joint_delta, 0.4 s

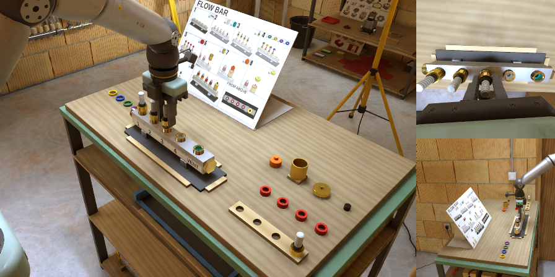R joints 27 32 38 99 -23 57 -168, 559 16 128, 0 0 -100, 13 -99 0, 27. Torso joints 542. Base. Camera 84 -653 668, 55 59 -59, 74 -67 2

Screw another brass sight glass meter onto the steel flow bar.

R500510504501486498511474 B500500500
